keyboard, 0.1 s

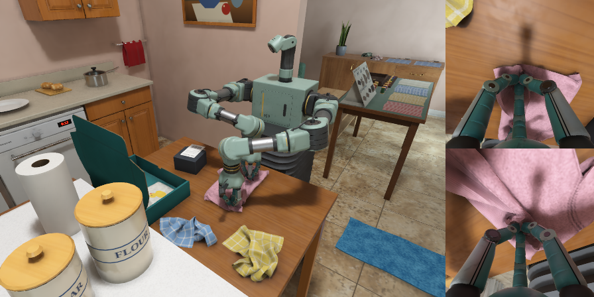R 110 674 935, 0 100 0, 14 0 99, 1, tips 0 -7 148, 8 6 149, -7 6 148. L 24 680 775, 0 100 0, -99 0 -13, 1, tips 0 7 148, 7 -6 148, -7 -6 148. Base. Camera 710, -1 50 87, 100 1 0

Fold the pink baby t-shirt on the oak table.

R> d1 r6 s1 z48 L> r5 s1 z45
